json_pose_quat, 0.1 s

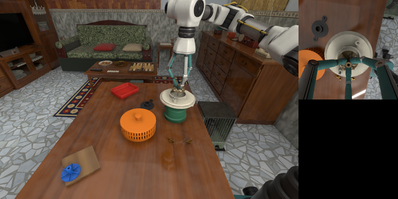R 442 -304 180, 1 0 -100, -92 38 0, 9, tips 0 -10 198, 9 5 199, -11 7 199. Base. Camera 549 249 470, 4 -83 -56, -100 -5 0
{"arm": {"position": [0.442, -0.304, 0.180], "rotation": [0.003, -0.555, 0.832, 0.000], "gripper": 0.009, "thumb": [0.000, -0.010, 0.198], "index": [0.009, 0.005, 0.199], "middle": [-0.011, 0.007, 0.199]}, "base": [0.000, 0.000, 0.000]}

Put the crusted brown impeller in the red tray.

{"arm": {"position": [0.472, -0.325, 0.195], "rotation": [0.011, -0.555, 0.832, -0.013], "gripper": 0.012, "thumb": [0.000, 0.007, 0.192], "index": [-0.015, -0.006, 0.187], "middle": [0.012, -0.007, 0.188]}}
